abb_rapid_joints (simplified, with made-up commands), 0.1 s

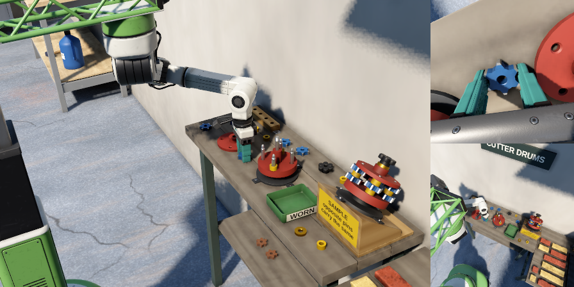R joints -70 65 107 111 -61 -84 -36, 678 38 13, 0 0 -100, 19 98 0, 44. Torso joints 512. Base. Camera -23 -1310 990, 34 78 -52, 90 -44 -7
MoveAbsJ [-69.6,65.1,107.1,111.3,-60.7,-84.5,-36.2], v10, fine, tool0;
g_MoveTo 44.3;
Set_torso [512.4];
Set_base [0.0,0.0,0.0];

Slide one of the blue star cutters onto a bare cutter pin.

MoveAbsJ [-69.5,65.6,106.3,112.3,-61.4,-85.4,-36.7], v40, fine, tool0;
g_MoveTo 33.2;
Set_base [0.1,0.0,0.0];
